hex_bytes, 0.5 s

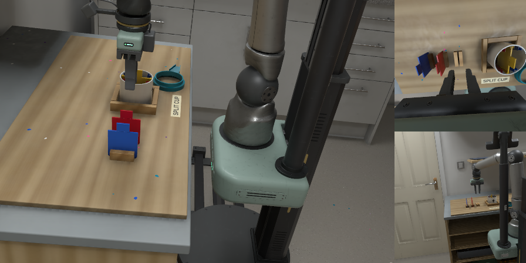R -94 430 816, 0 100 0, 0 0 100, 23. Camera 569, 6 55 83, 99 -12 0

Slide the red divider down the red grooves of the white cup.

7FC579893800800800CAE
